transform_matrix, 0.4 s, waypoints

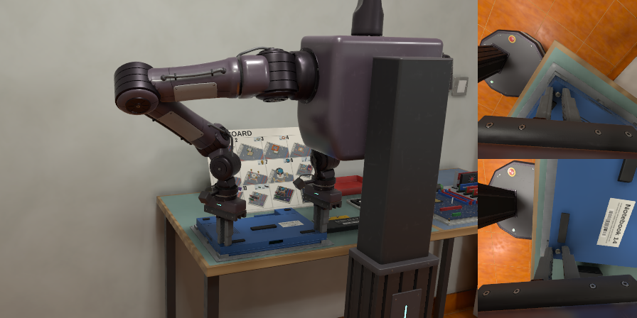R 231 -22 44, 0 0 -100, 98 21 0, 14. L 232 277 44, -1 0 -100, 88 48 -1, 14. Base. Camera -906 702 570, 90 -36 -24, -37 -93 2
right matrix: -0.209 0.978 0.001 0.231 0.978 0.209 -0.002 -0.022 -0.002 0.000 -1.000 0.044; gripper: 0.014
left matrix: -0.482 0.876 -0.005 0.232 0.876 0.482 -0.004 0.277 -0.001 -0.006 -1.000 0.044; gripper: 0.014
base: 0.000 0.000 0.000

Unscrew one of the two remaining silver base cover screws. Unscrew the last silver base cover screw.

right matrix: 0.585 0.811 0.000 0.231 0.811 -0.585 -0.005 -0.021 -0.004 0.003 -1.000 0.045
left matrix: 0.324 0.946 -0.001 0.233 0.946 -0.324 -0.002 0.277 -0.002 0.000 -1.000 0.044
